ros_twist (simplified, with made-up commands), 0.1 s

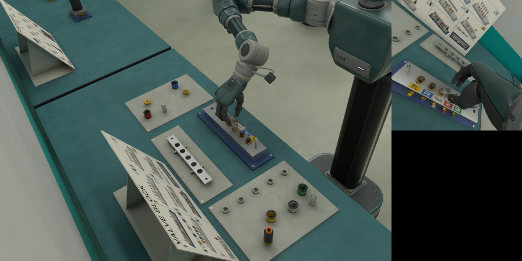R 459 -141 900, 0 0 -100, 100 0 0, 25, tips 15 25 125, 24 66 126, 6 65 125, -10 42 61, -22 40 55. Base. Camera 957 576 1733, -31 -63 -71, -84 54 -11

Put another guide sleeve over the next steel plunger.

twist: {linear: {x: 0.105, y: -0.204, z: 0.022}, angular: {x: -0.01, y: 0.01, z: -0.26}}
gripper: {position: 0.036}
thumb: {thumb_x: 0.000, thumb_y: 0.000, thumb_z: 0.000}
index: {index_x: 0.000, index_y: 0.000, index_z: 0.000}
middle: {middle_x: 0.000, middle_y: 0.000, middle_z: 0.000}
ring: {ring_x: 0.000, ring_y: 0.000, ring_z: 0.000}
little: {little_x: 0.000, little_y: 0.000, little_z: 0.000}
cmd_vel: {linear: {x: 0.000, y: 0.000}, angular: {z: 0.00}}
